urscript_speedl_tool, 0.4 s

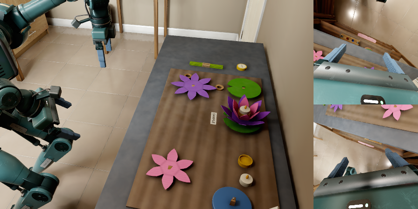R -259 539 565, 48 78 40, 38 22 -90, 110. L -193 496 867, 0 100 0, 3 0 100, 110. Base. Camera 1472, 0 65 76, 100 1 0

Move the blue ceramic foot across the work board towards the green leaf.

speedl(in_tool([0.002, 0.065, -0.001, -0.42, -0.06, -0.10]), a=5) # right
rq_move(0) # right
speedl(in_tool([0.000, 0.000, 0.000, 0.00, 0.00, 0.00]), a=5) # left
rq_move(0) # left
set_base([0.000, 0.000, 0.000])
